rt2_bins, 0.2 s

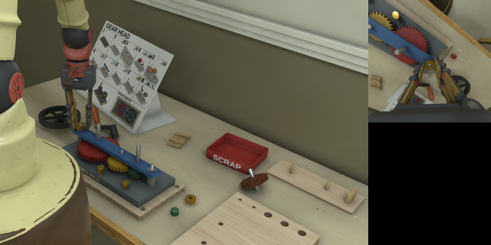R 482 215 119, 1 0 -100, -49 87 -1, 30. Base. Camera -412 -665 823, 76 44 -48, 54 -84 8

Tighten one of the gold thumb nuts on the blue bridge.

0 128 128 128 130 129 43 213 128 128 128
